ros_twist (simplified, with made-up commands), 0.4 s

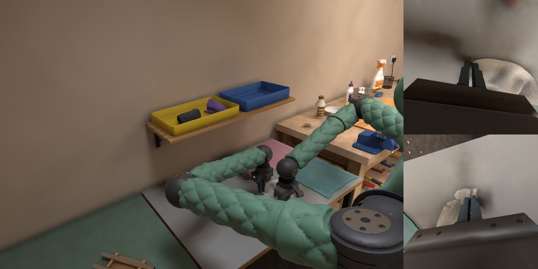R 535 -137 20, 1 -8 -100, 1 100 -8, 4. L 687 -140 15, 1 -1 -100, 0 -100 1, 8. Camera -49 678 856, 75 -50 -43, -57 -82 -6

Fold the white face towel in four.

right_twist: {linear: {x: 0.002, y: 0.002, z: 0.031}, angular: {x: 0.00, y: 0.00, z: 0.00}}
right_gripper: {position: 0.000}
left_twist: {linear: {x: 0.000, y: 0.004, z: 0.030}, angular: {x: 0.00, y: 0.00, z: 0.00}}
left_gripper: {position: 0.005}
